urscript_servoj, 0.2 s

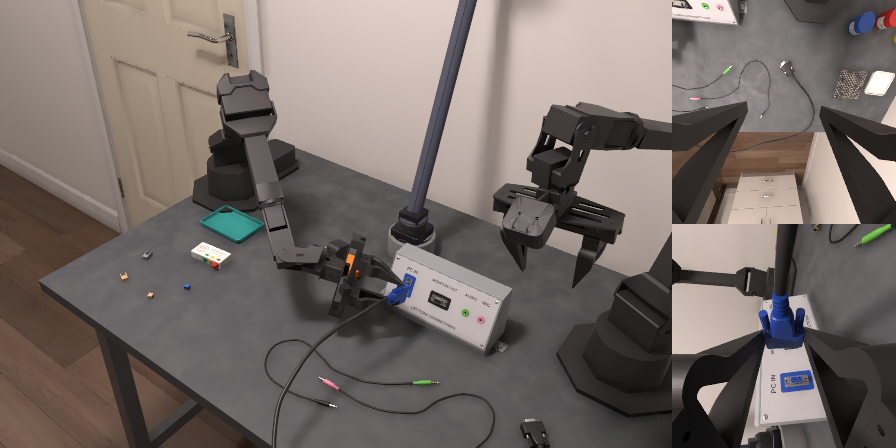R joints 57 40 87 -83 -58 -52, 231 109 98, -44 87 -23, 37 -6 -93, 33. L joints 26 -17 90 -5 108 25, 293 372 314, 1 9 -100, -1 100 9, 66. Camera 977 556 844, -65 -50 -57, -61 79 0
servoj([0.9952, 0.6907, 1.5123, -1.4432, -1.0123, -0.9130]) # right
rq_move(128) # right
servoj([0.4617, -0.2937, 1.5785, -0.0852, 1.8843, 0.4420]) # left
rq_move(0) # left

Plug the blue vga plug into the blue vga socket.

servoj([0.9903, 0.7104, 1.4880, -1.4670, -1.0540, -0.9523]) # right
rq_move(167) # right
